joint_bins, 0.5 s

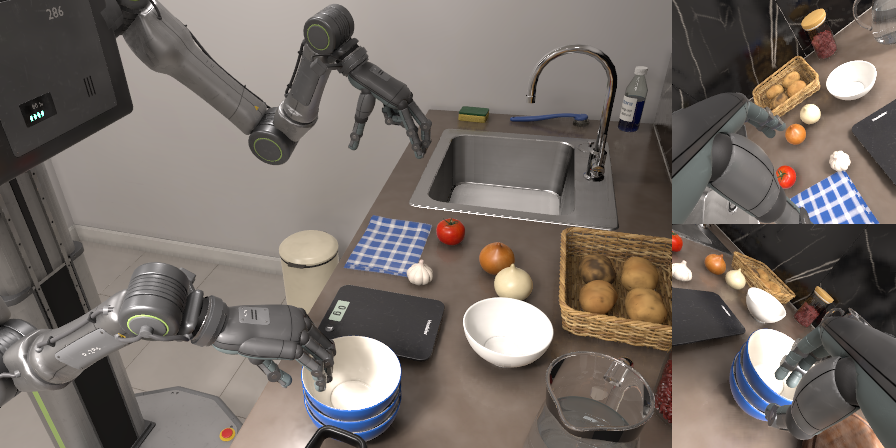R joints 16 11 108 30 -74 -18, 653 -204 129, 22 13 -97, 84 48 26, 31, tips 18 31 148, 25 80 150, 5 80 149, -15 81 145, -33 84 130. L joints 36 17 116 14 -113 16, 660 259 287, 0 0 -100, -100 0 0, 114, tips 18 13 147, 28 -124 148, 8 -124 149, -12 -48 79, -26 -46 71. Torso joints 945. Camera 933 -717 736, -32 79 -52, 94 34 -6

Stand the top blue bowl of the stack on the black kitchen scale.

127 127 124 128 132 125 41 129 138 126 128 123 126 128 126 127 128 125 128 128 125 128 128 128 128 128 128 128 255 128 128 128 128 128 128 128 128 128 128 128 128 128 128 128 128
